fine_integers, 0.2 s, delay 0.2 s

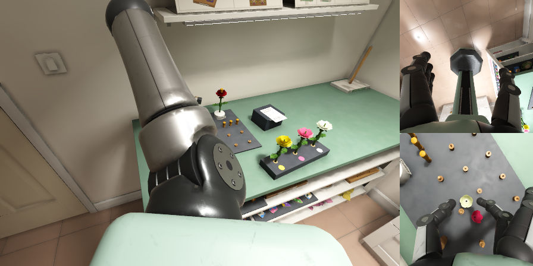R 123 -748 74, -49 6 -87, 9 100 2, 40, tips 0 -30 145, 23 103 129, 0 28 147, -23 103 129. L 485 32 293, 0 0 -100, 0 -100 0, 126, tips 0 76 145, 23 -74 147, 0 -74 147, -23 -74 147. Base. Head -86 41. Camera 60 -88 605, 5 -75 -65, -100 -7 0
12284,-74796,7366,-1103,-26210,-567,3987,0,-2977,14536,2303,10253,12909,0,2779,14688,-2303,10257,12926,48469,3234,29349,-31401,4,34,12610,0,7573,14487,2303,-7402,14656,0,-7402,14656,-2303,-7403,14656,0,0,0,-14980,7104

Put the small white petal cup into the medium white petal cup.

12282,-74770,7117,-1082,-26214,-528,4042,0,-2982,14527,2303,10286,12871,0,2730,14682,-2303,10254,12940,48431,3284,29364,-31400,3,46,12610,0,7573,14487,2303,-7402,14656,0,-7402,14656,-2303,-7403,14656,7,7,2,-14978,7105
